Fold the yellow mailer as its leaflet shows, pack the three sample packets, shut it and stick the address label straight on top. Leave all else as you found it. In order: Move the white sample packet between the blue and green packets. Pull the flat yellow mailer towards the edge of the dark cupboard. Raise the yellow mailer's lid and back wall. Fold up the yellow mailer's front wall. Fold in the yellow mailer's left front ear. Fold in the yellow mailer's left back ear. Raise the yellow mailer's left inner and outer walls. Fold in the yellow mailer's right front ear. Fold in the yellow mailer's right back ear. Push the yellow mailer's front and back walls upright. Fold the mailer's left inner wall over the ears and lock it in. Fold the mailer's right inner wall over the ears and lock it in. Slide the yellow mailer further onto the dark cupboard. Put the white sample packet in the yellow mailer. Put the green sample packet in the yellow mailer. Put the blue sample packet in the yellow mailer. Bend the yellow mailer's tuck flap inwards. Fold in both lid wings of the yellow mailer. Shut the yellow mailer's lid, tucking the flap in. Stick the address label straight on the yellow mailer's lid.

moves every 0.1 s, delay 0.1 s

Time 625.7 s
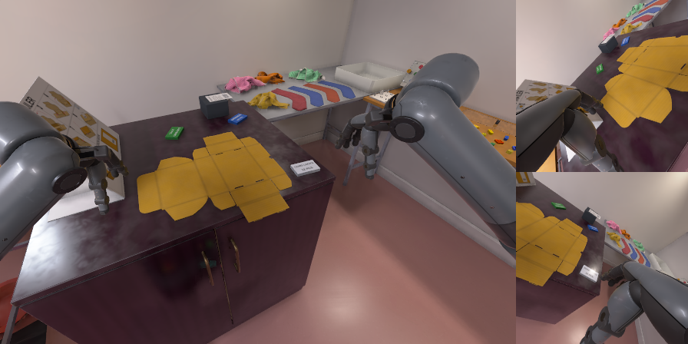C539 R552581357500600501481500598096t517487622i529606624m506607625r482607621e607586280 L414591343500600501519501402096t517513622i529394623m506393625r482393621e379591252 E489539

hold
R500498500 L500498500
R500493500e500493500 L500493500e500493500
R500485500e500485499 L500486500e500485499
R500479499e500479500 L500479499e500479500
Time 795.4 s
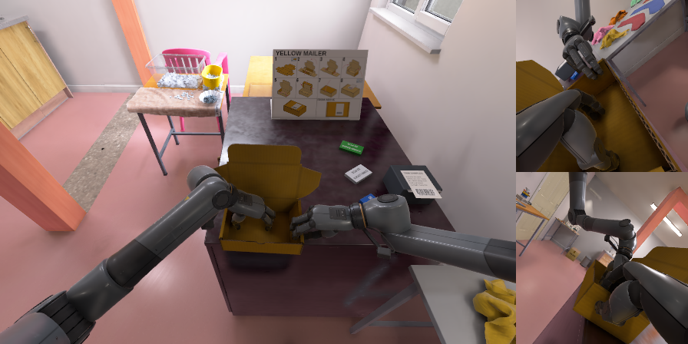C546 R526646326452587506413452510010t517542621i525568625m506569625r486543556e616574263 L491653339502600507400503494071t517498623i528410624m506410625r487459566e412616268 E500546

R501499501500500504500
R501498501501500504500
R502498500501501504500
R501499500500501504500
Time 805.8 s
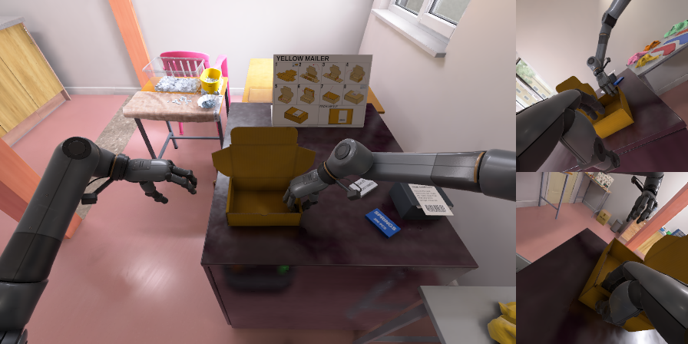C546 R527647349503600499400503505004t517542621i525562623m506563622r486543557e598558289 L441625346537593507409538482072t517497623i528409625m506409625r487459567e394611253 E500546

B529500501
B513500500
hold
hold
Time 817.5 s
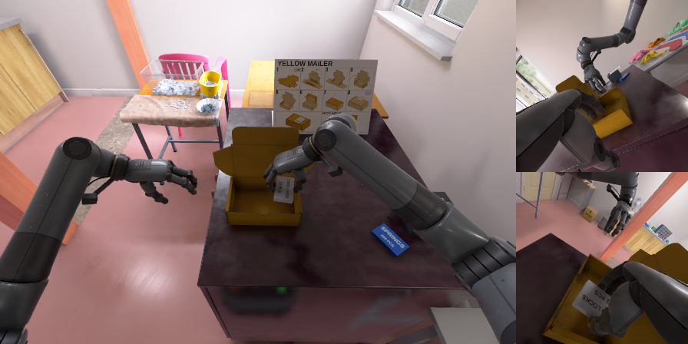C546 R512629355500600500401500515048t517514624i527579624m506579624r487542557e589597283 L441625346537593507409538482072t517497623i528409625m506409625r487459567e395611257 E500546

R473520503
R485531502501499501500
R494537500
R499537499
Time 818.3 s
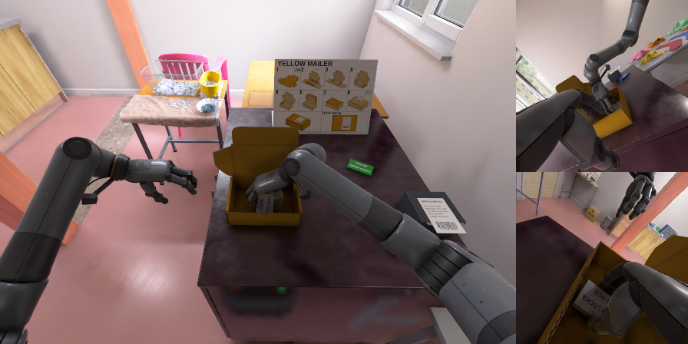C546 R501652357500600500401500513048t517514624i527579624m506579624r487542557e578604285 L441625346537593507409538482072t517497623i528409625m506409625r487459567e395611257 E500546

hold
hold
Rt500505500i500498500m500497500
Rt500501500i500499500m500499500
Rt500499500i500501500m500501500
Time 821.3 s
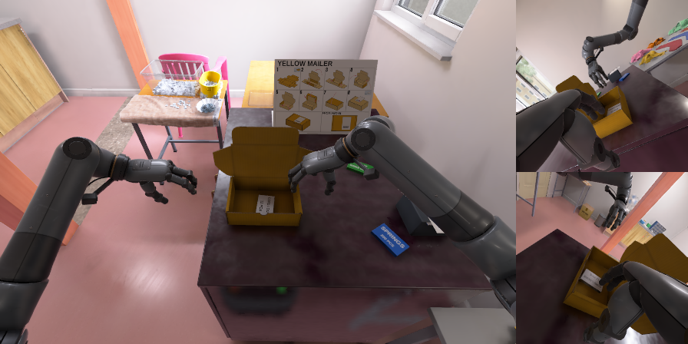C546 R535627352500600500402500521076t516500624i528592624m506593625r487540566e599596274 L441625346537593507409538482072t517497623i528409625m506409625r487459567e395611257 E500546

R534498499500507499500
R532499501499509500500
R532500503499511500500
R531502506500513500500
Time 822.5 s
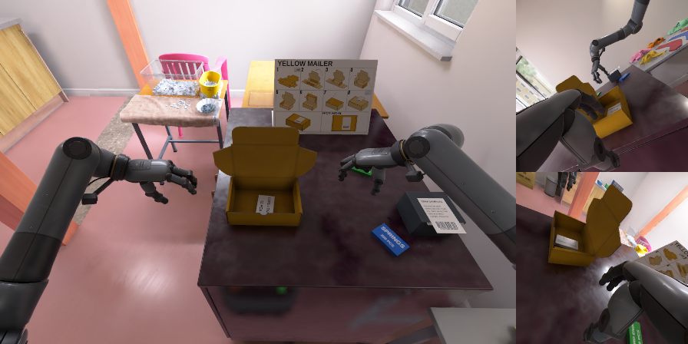C546 R569628359500600500426500567076t516500624i528592624m506593625r487540566e610592259 L441625346537593507409538482072t517497623i528409625m506409625r487459567e395611257 E500546

R513505514500516499500
R512504516501516500500
R512505517500517500500
R512505518500518500500
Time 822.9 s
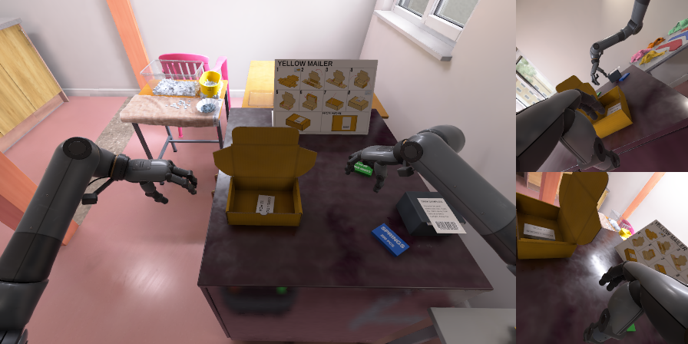C546 R575630366500600500445500583076t516500624i528592624m506593625r487540566e609593260 L441625346537593507409538482072t517497623i528409625m506409625r487459567e395611257 E500546

R512504518501518499500
R511505518501518499500
R510505519500517500500
R509504518500516500500
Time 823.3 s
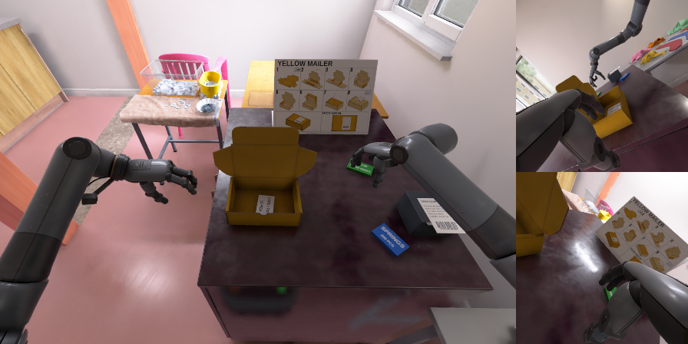C546 R580632374500600500470500595076t516500624i528592624m506593625r487540566e606595263 L441625346537593507409538482072t517497623i528409625m506409625r487459567e395611257 E500546

R508504516500516499500
R508504516500515499500
R508504516501515500500
R508504516501515500500
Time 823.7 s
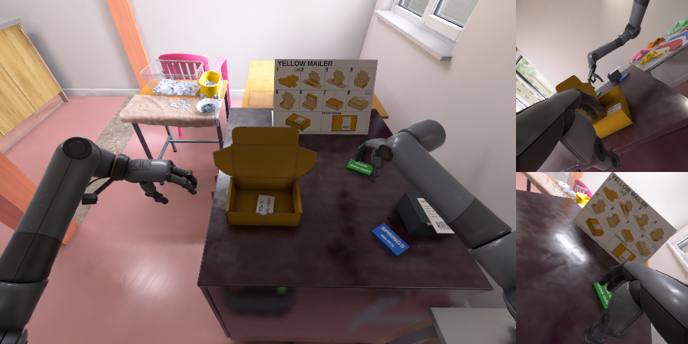C546 R584634382500600499494501600076t516500624i528592624m506593625r487540566e602597269 L441625346537593507409538482072t517497623i528409625m506409625r487459567e395611257 E500546

R509504517500515499500
R509504517500516499500
R508504517500516500500
R508504516500515500500
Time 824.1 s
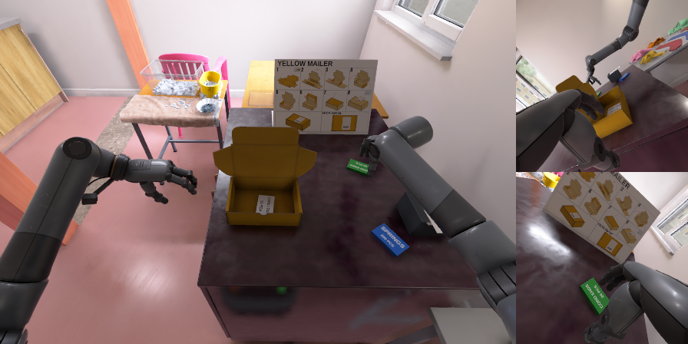C546 R588636389500600500518500598076t516500624i528592624m506593625r487540566e596598275 L441625346537593507409538482072t517497623i528409625m506409625r487459567e395611257 E500546

R508504516500515499500
R508504516500515499500
R509504516501515499500
R509504516501515499500
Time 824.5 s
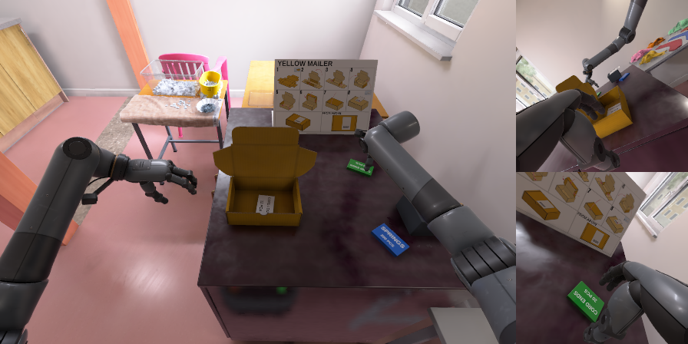C546 R592638396500600499540501591076t516500624i528592624m506593625r487540566e590597283 L441625346537593507409538482072t517497623i528409625m506409625r487459567e395611257 E500546

R506503513500512500500
R503501506500506500500
hold
R500500499
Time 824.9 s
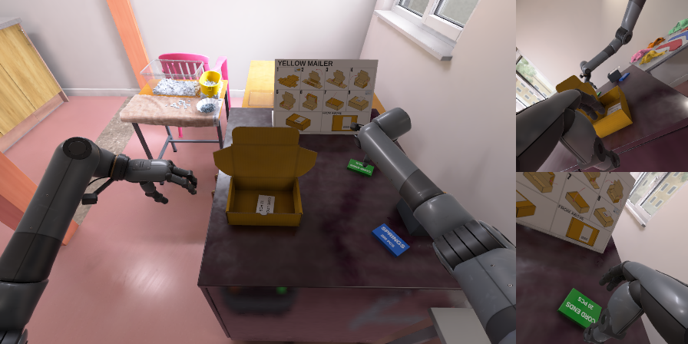C546 R594639401500600500553500585076t516500624i528592624m506593625r487540566e584595289 L441625346537593507409538482072t517497623i528409625m506409625r487459567e395611256 E500546

hold
R499508500500499500500t501504500i499494500m500495500
R496523502500498500500
R495533502500497500500t500504500i499494500m500495500
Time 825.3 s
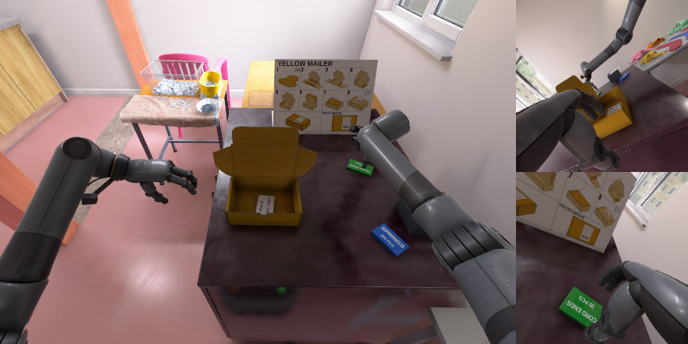C546 R594642401500600500552500585071t517502624i527589624m506591625r487540566e583595289 L441625346537593507409538482072t517497623i528409625m506409625r487459567e395611257 E500546

R498533501t500504500i499494500m500495500
R500524500t500504500i499494500m500495500
R500510499t500504500i499495500m500495500
R499502499t500504500i500495500m500495500
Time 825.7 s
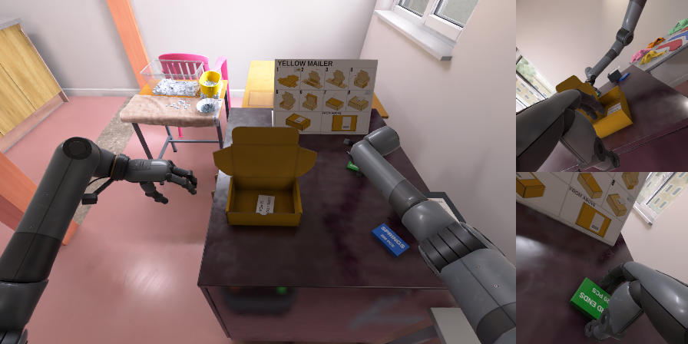C546 R593653401500600500550500586060t517507624i527582624m506585625r487540566e579597290 L441625346537593507409538482072t517497623i528409625m506409625r487459567e395611257 E500546

Rt500504500i500495500m500495500
Rt500504500i500495500m500495500
Rt500504500i500499500m500495500
Rt500499500i500501500m500495500
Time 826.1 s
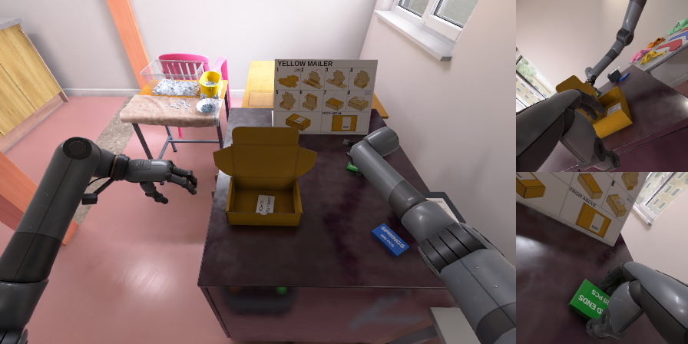C546 R593653402500600500550500586052t517510624i526577625m506580625r487540566e579598290 L441625346537593507409538482072t517497623i528409625m506409625r487459567e395611257 E500546

Rm500495500
Rm500495500
Rt500504500i500499500m500499500
Rt500509500i500497500m500499500r500500498
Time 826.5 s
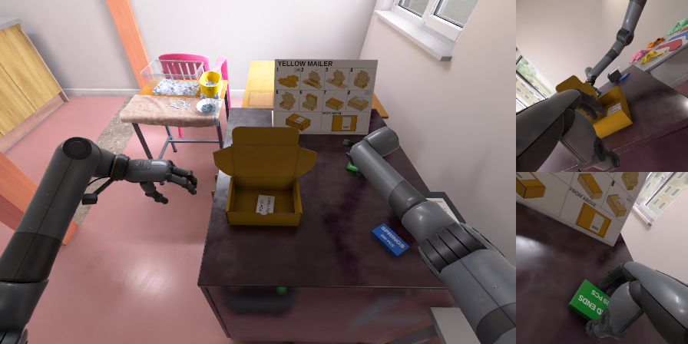C546 R593653402500600500550500586052t517509624i526578625m506577625r487540566e579598290 L441625346537593507409538482072t517497623i528409625m506409625r487459567e395611257 E500546

R500496499t500513499i500495500m500497499r500500497e506498499
R500486499r500500497
R499479497500497500500t501511499i499493499m500494499r500500497
R496480492500492500500m500493499r500500497
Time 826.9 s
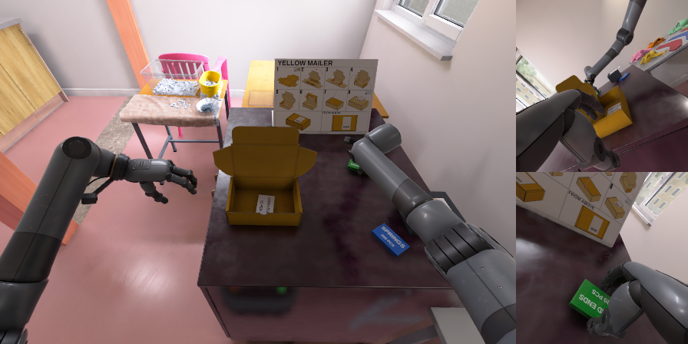C546 R592649401500600500550500587049t516513624i526578625m506578625r487540563e581597289 L441625346537593507409538482072t517497623i528409625m506409625r487459567e394611256 E500546

R494485486500488500500r500500497
R493489483500485501500t501511499r500500497
R492491482500484501500
R491491482500484500500r500501498
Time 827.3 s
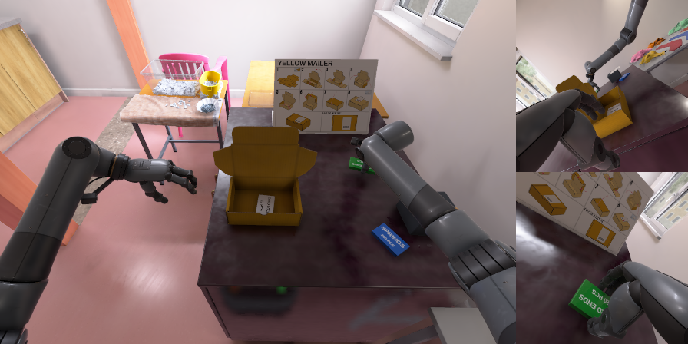C546 R589643395500600500532500595048t517512624i526577625m506577625r487540559e589598282 L441625346537593507409538482072t517497623i528409625m506409625r487459567e395611257 E500546

R491492482500484500500
R492492482500484500500
R492492482499484501500r500501499
R491493482499484501500
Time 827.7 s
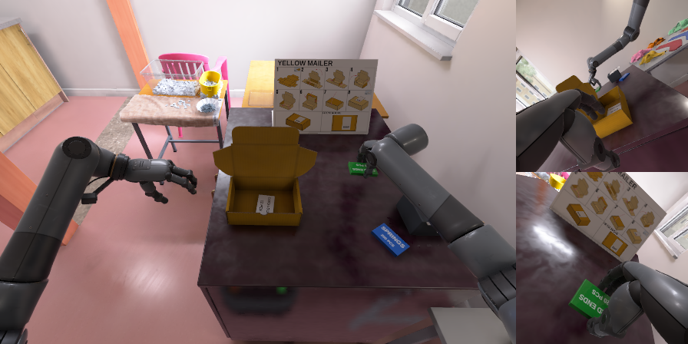C546 R585640387501600501508499600048t517512624i526577625m506577625r487541558e597599274 L441625346537593507409538482072t517497623i528409625m506409625r487459567e395611257 E500546

R492493483500484500500
R492492482500484500500
R492492482499484501500
R492492482499484501500
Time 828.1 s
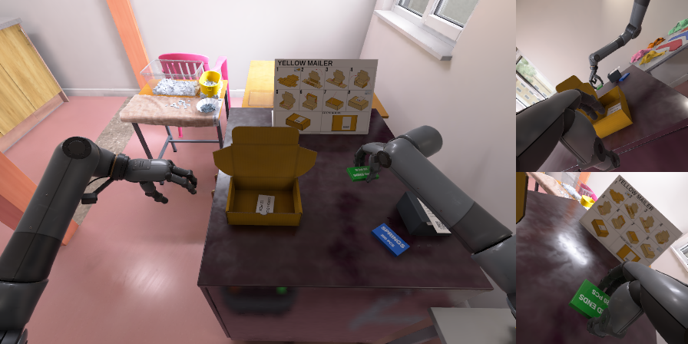C546 R582637379501600500483500599048t517512624i526577625m506577625r487542557e602597267 L441625346537593507409538482072t517497623i528409625m506409625r487459567e395611257 E500546

R491492482500484500500
R490492481500483500500
R490492480499482501500
R489491480499481501500
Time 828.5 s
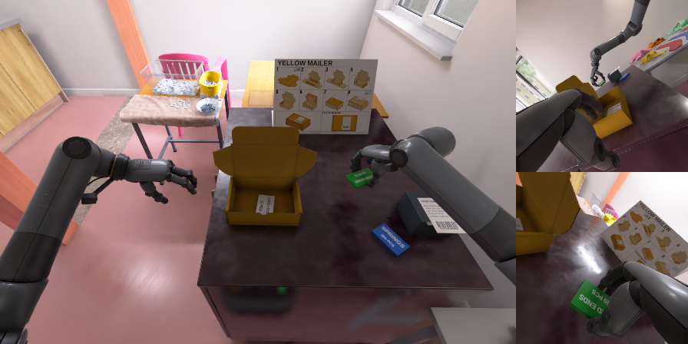C546 R577633370501600500458500591048t517512624i526577625m506577625r487542557e607594262 L441625346537593507409538482072t517497623i528409625m506409625r487459567e395611257 E500546

R488491481500482500500
R487493482500483500500
R487493484500483501500
R486493486499484501500
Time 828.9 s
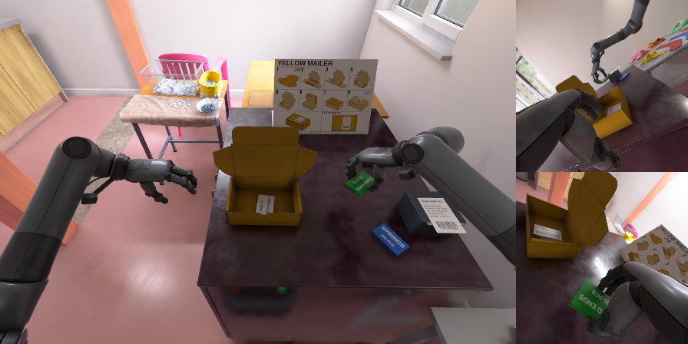C546 R572630362501600501435500576048t517512624i526577625m506577625r487542557e610591259 L441625346537593507409538482072t517497623i528409625m506409625r487459567e395611257 E500546

R485494487499485500500
R485495489500485500500
R484495490500486500500
R483495491500487500500
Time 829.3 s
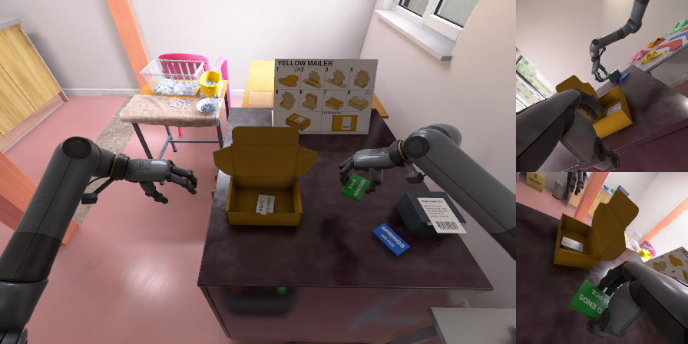C546 R565628357500600501419500558048t517512624i526577625m506577625r487542557e611590259 L441625346537593507409538482072t517497623i528409625m506409625r487459567e395611257 E500546

R481496491499487501500
R477497491499486501500
R472497493500485500500
R470497495500486500500
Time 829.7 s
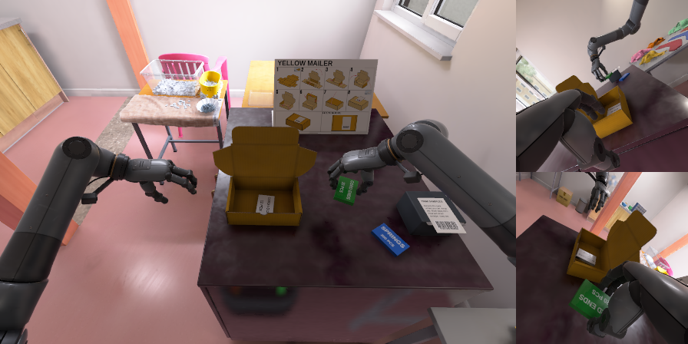C546 R556626353500600500408500540048t517512624i526577625m506577625r487542557e609590262 L441625346537593507409538482072t517497623i528409625m506409625r487459567e394611257 E500546

R469498496500489500500
R467500498500491500500
R466501500500492500500
R465502502500495501500
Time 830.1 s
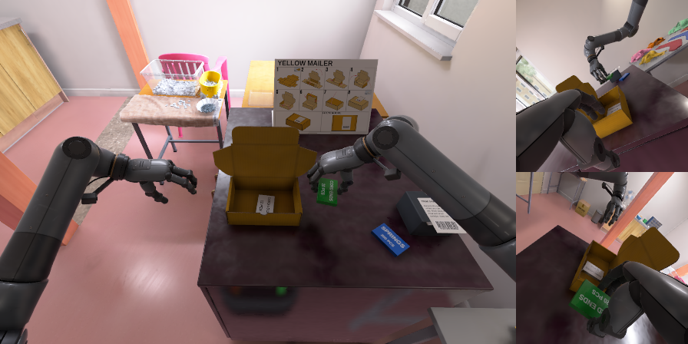C546 R541626351500600500403500524048t517512624i526577625m506577625r487542557e605592269 L441625346537593507409538482072t517497623i528409625m506409625r487459567e394611257 E500546

R462503504500497501500
R458504505500497500500
R457504506500497500500
R457504506500497500500
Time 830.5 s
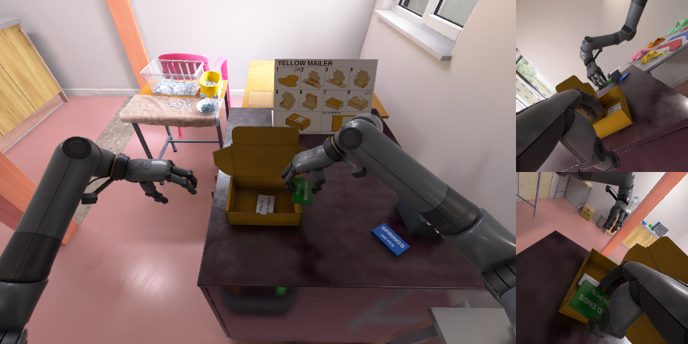C546 R524627353500600500402500518048t517512624i526577625m506577625r487542557e597595278 L441625346537593507409538482072t517497623i528409625m506409625r487459567e394611257 E500546

R458505505500497500500
R460506505
R468512504501498501500
R478521502
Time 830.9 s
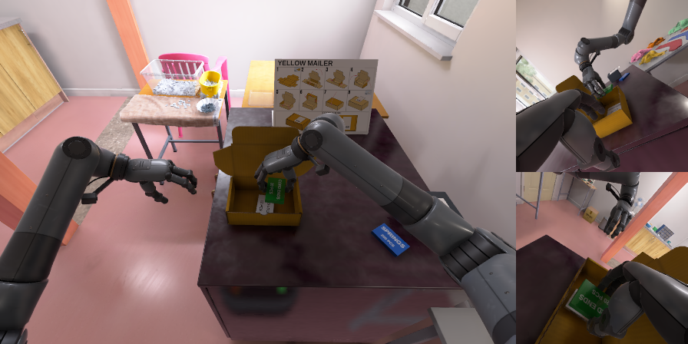C546 R506630356500600499401500514048t517512624i526577625m506577625r487542557e586596286 L441625346537593507409538482072t517497623i528409625m506409625r487459567e395611257 E500546

R488529501
R496533500
R500531499
R501525500
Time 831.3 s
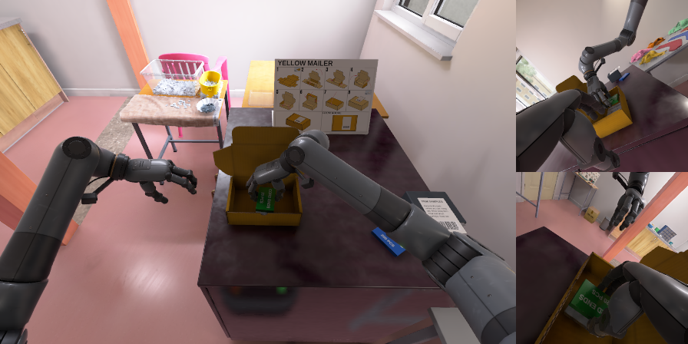C546 R501643356500600500401500513048t517512624i526577625m506577625r487542557e580600287 L441625346537593507409538482072t517497623i528409625m506409625r487459567e395611257 E500546

R500516500
hold
hold
hold
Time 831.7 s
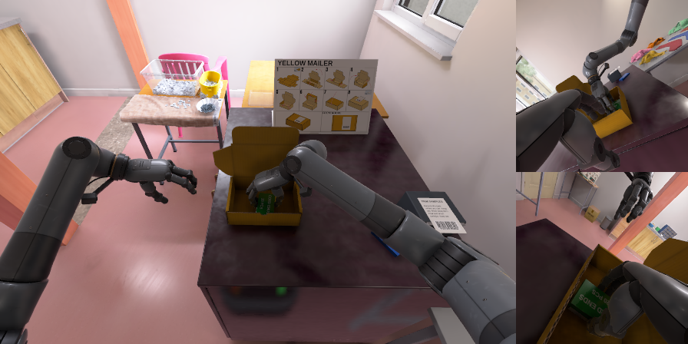C546 R501649357500600500401500513048t517512624i526577625m506577625r487542557e579602285 L441625346537593507409538482072t517497623i528409625m506409625r487459567e395611257 E500546

R501500500t500506500i500497500m500497499
Rt499500500i500499500m500499500
Rt500499500i500501500m500501500
Rt500499500i500502500m500502500
Rt501499500i500503500m500503500
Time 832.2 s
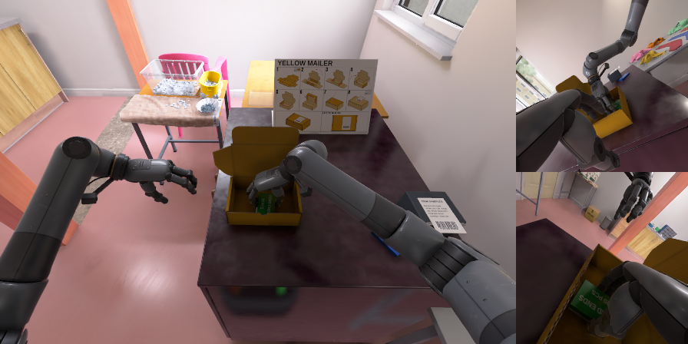C546 R502649357500600500401500513051t516510624i526577625m506577625r487542557e579602285 L441625346537593507409538482072t517497623i528409625m506409625r487459567e395611257 E500546

Rt500498500i500503500m500503500
Rt500493500i501509500m500510500r500499503
Rt500488500i501514500m500514500r500499505
Rt500485499i501514500m500517499r500498506
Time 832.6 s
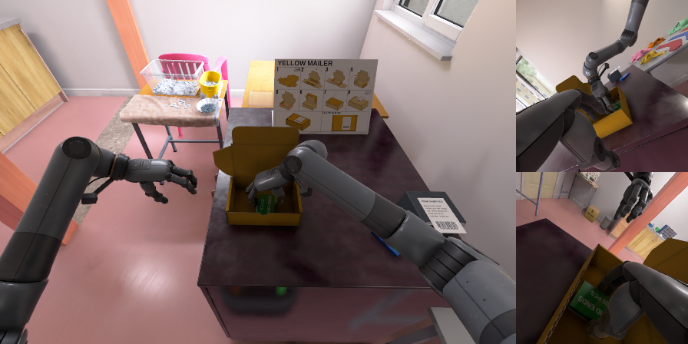C546 R502649357500600500401500513059t516507624i527582625m506583625r487542558e579602285 L441625346537593507409538482072t517497623i528409625m506409625r487459567e395611257 E500546

Rt501484498i502516499m500517499r500499506
Ri501513499m500513500
hold
Rr500500501
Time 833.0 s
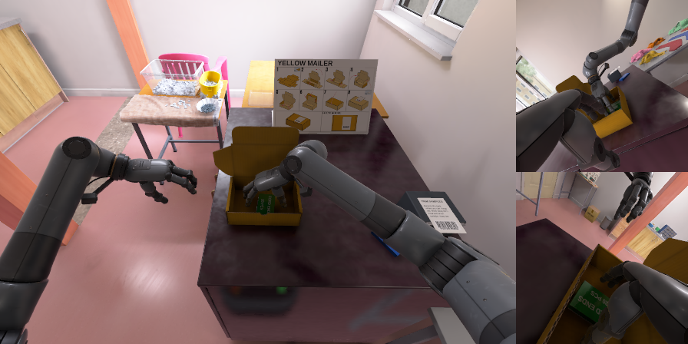C546 R502649357500600500401500513096t517489622i529604624m506604625r487540565e579602285 L441625346537593507409538482072t517497623i528409625m506409625r487459567e395611257 E500546

hold
hold
Ri500502499
R500490500
R500472500
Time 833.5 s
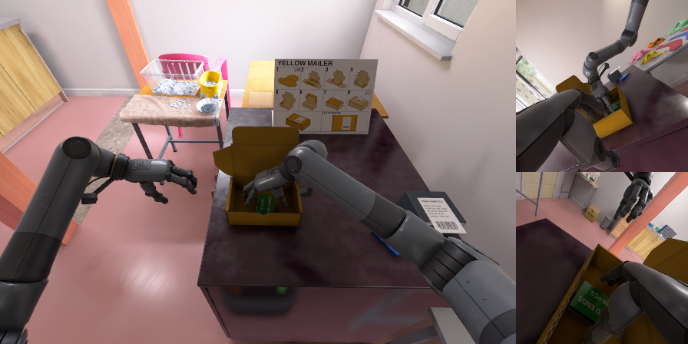C546 R502648356500600500401500513096t517487622i529603624m506607625r487540566e579602285 L441625346537593507409538482072t517497623i528409625m506409625r487459567e395611257 E500546

R503461500
R507460499500500499500
R519469497500501499500
R535482495500502500500e526490489
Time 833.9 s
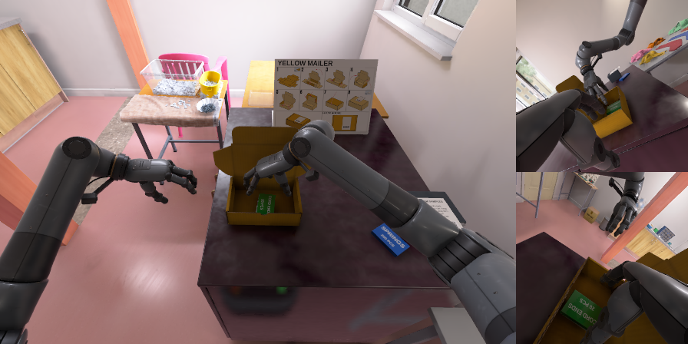C546 R504632356500600501401500513096t517487622i529602625m506607625r487540566e582598287 L441625346537593507409538482072t517497623i528409625m506409625r487459567e395611257 E500546

R547491494499503500500
R551493493499503500500
R551494493500503500500
R550494493500504500500
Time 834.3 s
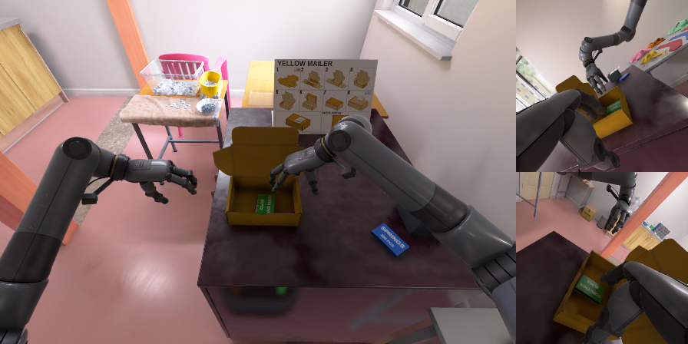C546 R524628353500600501402500518096t517487622i529602625m506607625r487540566e594595280 L441625346537593507409538482072t517497623i528409625m506409625r487459567e394611257 E500546

R547495493499504500500
R544497492499505500500
R542500490500508500500
R540503487500511499500
